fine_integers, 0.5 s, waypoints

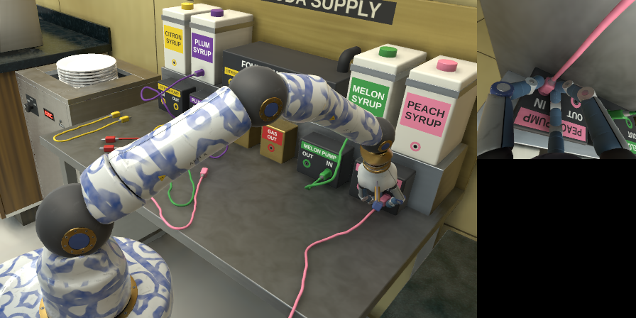R 735 -208 52, 49 3 -87, 1 100 4, 13, tips 0 -31 145, 6 1 146, -7 2 147. Base. Camera -177 -522 648, 66 57 -49, 67 -74 4
73507,-20754,5181,267,26298,542,1330,0,-3080,14503,582,148,14602,-686,197,14656,0,0,0

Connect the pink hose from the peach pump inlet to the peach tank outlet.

73425,-20796,5256,245,26288,530,2093,0,-3653,14518,853,453,14704,-897,479,14676,-24,-72,-5
